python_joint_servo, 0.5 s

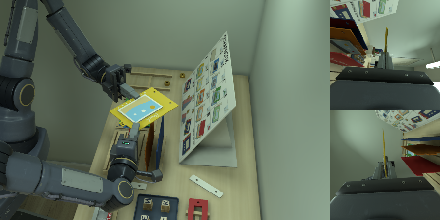R joints -13 55 5 85 80 68 136, 490 160 215, -14 99 0, 0 0 -100, 15. L joints 86 20 45 131 94 60 -75, 438 295 215, 87 -49 0, 0 0 100, 1. Torso joints 465. Base. Camera 784 -551 966, -21 72 -66, 95 30 2
right.servo_j([-0.227, 0.968, 0.079, 1.482, 1.392, 1.180, 2.368])
right.gripper.move(0.015)
left.servo_j([1.493, 0.344, 0.785, 2.285, 1.639, 1.039, -1.306])
left.gripper.move(0.001)
torso.move(0.465)
base.move(0.000, 0.000, 0.000)

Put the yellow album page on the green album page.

right.servo_j([-0.173, 0.926, 0.027, 1.505, 1.355, 1.270, 2.374])
left.servo_j([1.612, 0.248, 0.740, 2.353, 1.714, 1.129, -1.329])
left.gripper.move(0.000)
